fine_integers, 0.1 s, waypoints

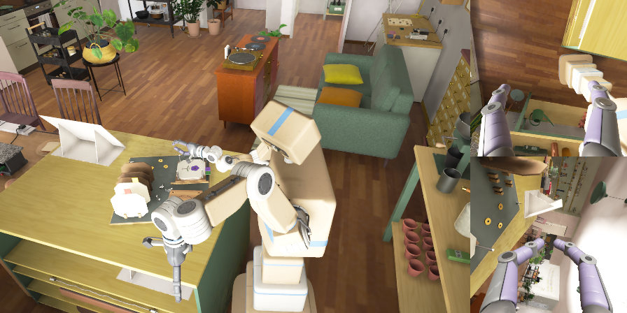R 549 -422 230, 91 -40 -11, 16 11 98, 14, tips 0 -15 146, 0 16 147. L 339 425 442, 0 0 -100, 0 -100 0, 126, tips 0 75 146, 0 -74 147. Base. Camera 163 905 1241, 4 -78 -63, -100 -4 -1
54851,-42203,23008,13647,10685,7402,1427,0,-1533,14631,0,1554,14653,33906,42486,44236,31408,3,-29,12610,0,7454,14602,0,-7408,14654,0,0,0

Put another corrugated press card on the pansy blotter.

62935,-31320,25016,6833,15541,6287,1506,0,-1530,14634,0,1600,14604,33882,42523,44227,31407,3,-16,12610,0,7454,14602,0,-7408,14653,-26,-92,0
